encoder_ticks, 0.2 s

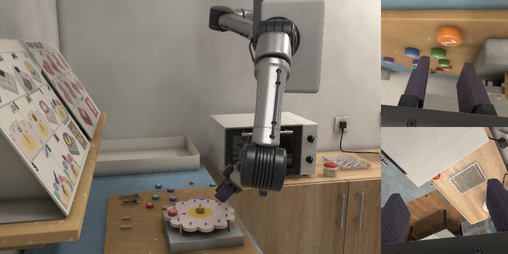R joints 108 31 72 121 72 89 26, 48 -622 488, 0 0 -100, 0 -100 0, 94. L joints 0 45 -81 128 -35 -86 -85, 196 175 63, 65 9 -76, -14 99 0, 36. Torso joints 493. Base. Camera -22 1325 542, 26 -94 -21, -96 -27 -1
3279,2401,2865,3420,2871,3064,2344,94,2045,2558,1121,3502,1648,1070,1085,36,493,0,0,2048

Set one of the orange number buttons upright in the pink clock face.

3279,2401,2864,3420,2871,3064,2344,94,2069,2565,1161,3533,1838,1065,1045,36,493,0,0,2048
